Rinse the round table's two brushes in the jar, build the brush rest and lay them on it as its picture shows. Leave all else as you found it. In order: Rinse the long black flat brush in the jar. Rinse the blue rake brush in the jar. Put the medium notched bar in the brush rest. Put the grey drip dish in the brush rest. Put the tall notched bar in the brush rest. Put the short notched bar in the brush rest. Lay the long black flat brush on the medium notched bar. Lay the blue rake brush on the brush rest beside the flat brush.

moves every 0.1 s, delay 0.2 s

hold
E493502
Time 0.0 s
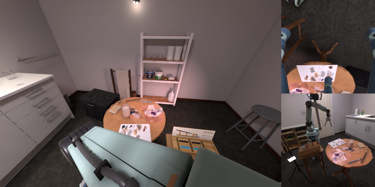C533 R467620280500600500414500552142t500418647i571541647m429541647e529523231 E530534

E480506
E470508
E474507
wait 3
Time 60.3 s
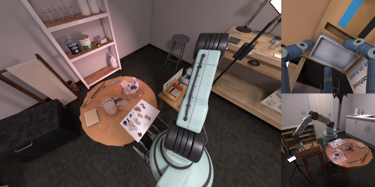C554 R609666399500600500430500572071t500458646i537523646m461522646e568554340 E455555

Ri501500500
hold
hold
R498490489500509500500t500507500i494496500m506496500
R496481478500518500500t500512500i490494500m510494500
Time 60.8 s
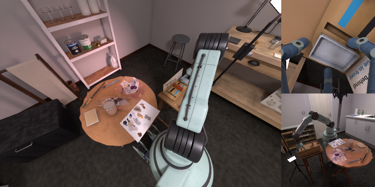C554 R609666399500600500430500572080t500452646i541524646m458524646e568554340 E455555

R494480469500525500500t500512500i490494500m510494500
R493485465500529500500t500511500i490494500m510494500
R493487464500530500500t500511500i490494500m510494500
R492486464499530501500t500502500i499499500m502499500
R493486464499531501500t500504499i494497498m506497498
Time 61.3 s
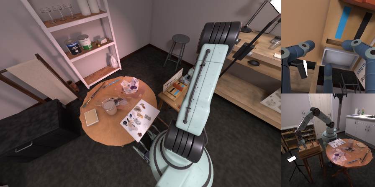C554 R606658386500600501459499591056t500465646i531518646m468518646e564542333 E455555

R493487463499531500500t500503500i496498500m504498500
R492487463499530500500t500503501i497498501
R493486464500530500500t500503501i498499501
R493486464500530500500t500502499i497498499m503498499
R493488464499530501500t500508497i489494496m510494496
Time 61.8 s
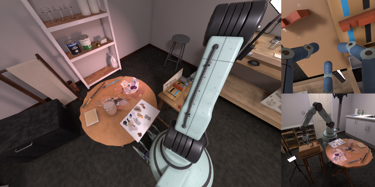C554 R602651366500600500517500599040t500472646i524514646m476514646e559529321 E455555

R494493467499527501500t500502499i497498499m503498499
R495498473499523500500t500505499i494496498m506496498
R496501485499513500500t500496502i505503502m495503502
R499501495
Rm495503502
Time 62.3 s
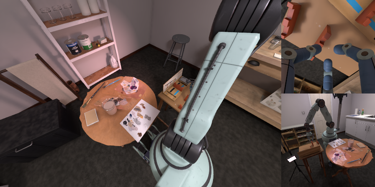C554 R598646348500600501564500576026t500477645i518510644m482510644e553520310 E455555

R500500500500500500500
R501502500
R506512495
R511523492
R508527494
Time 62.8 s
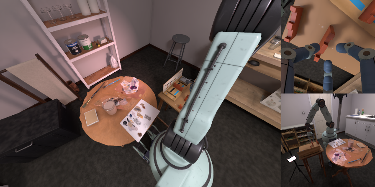C554 R598647347500600500567500574035t500474646i522513646m478513646e554520309 E455555

R502526497
R499526499
R499524499
R499515499
hold
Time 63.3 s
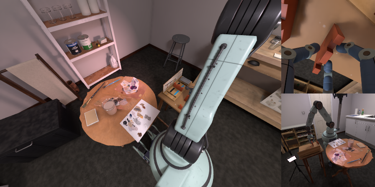C554 R601660344500600500567500574035t500474646i522513646m478513646e561526316 E455555

hold
Rt500506500i496497500m504498500
Rt500512500i491494500m510495500
Rt500512500i490494500m510495500
Ri490495500m510494500
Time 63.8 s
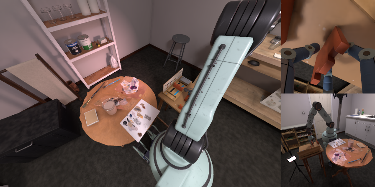C554 R601664344500600500567500574034t500475647i522513646m478512646e563528318 E455555

Rt500505497i493496496m507496496
Rt500514491i484489488m516489488
Rt500522486i475485479m525485479
Rt500522486i478486482m521485482
Rt500523486i483485486m517485486
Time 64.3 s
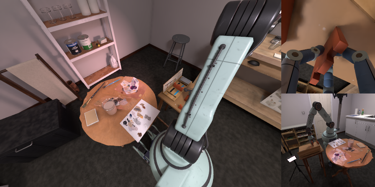C554 R601664344500600500567500574011t500484646i510508645m490508645e563528318 E455555

Rt500522487i482485485m518485485
hold
Rt500522488
hold
R498498502
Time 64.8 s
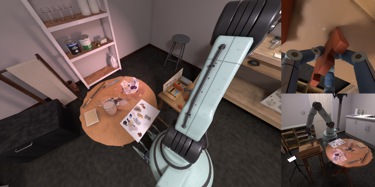C554 R601664344500600500567500574006t500486645i506508642m495508642e563528318 E455555

R487487507501501498500
R474477513503501496500
R458479520505502494500t500522487
R447486525506503493500
R443490528506503493500
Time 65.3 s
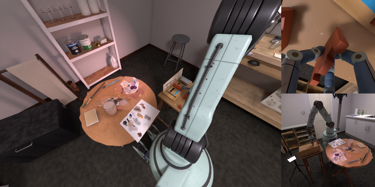C554 R595659347503600502568496574006t500486645i506508642m495508642e556524315 E455555

R445493527506503493500
R459502520505502495500
R475511512503501497500
R490510505
R497503502
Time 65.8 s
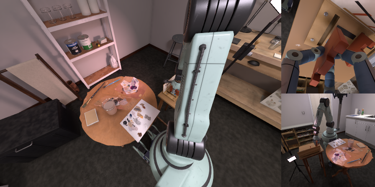C554 R568655360517598512570480569006t500486645i506508642m495508642e536521312 E455555

hold
hold
R501505499500501501500
R502508498
R501507499500501501500
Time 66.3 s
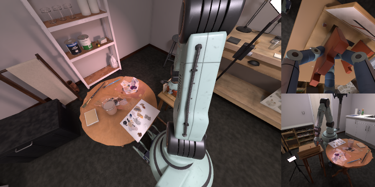C554 R565657362518598513570478568006t500486645i506508642m495508642e535522314 E455555

R500505500
R499502501
R498501501
R498501500501500502500
R501502499503500504500
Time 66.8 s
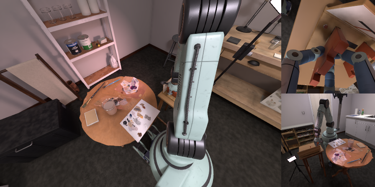C554 R566661362517598512571479567006t500486645i506508642m495508642e536524317 E455555

R501501498503500503500
R500501498501500501500
R502501500495500505500
R505501503490500510500
R506501505488500512500
